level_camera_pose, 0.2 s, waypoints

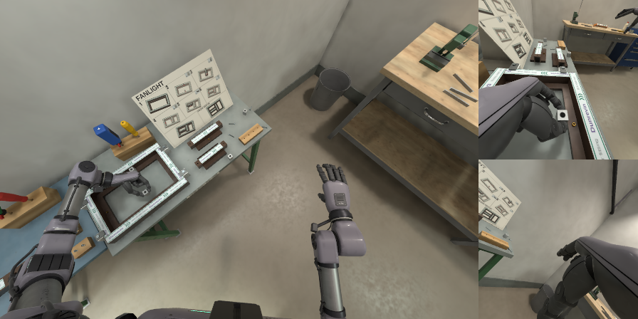R 310 648 163, 10 79 61, -8 -60 80, 96, tips 15 -12 123, 26 105 124, 5 106 125, -16 106 122, -40 102 103. L -421 781 150, 43 76 -49, -61 -16 -78, 7, tips 15 -31 124, 22 -61 125, 5 -45 63, -12 -43 56, -28 -40 51. Base. Camera 845, 0 93 36, 100 0 0
R577662291510579561492440580096t500500500i500500500m500500500r500500500l500500500 L395695288543576451439484422007t500500500i500500500m500500500r500500500l500500500 B500500500

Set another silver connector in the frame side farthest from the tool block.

L396696287543576451440484422000t503487496i499513496
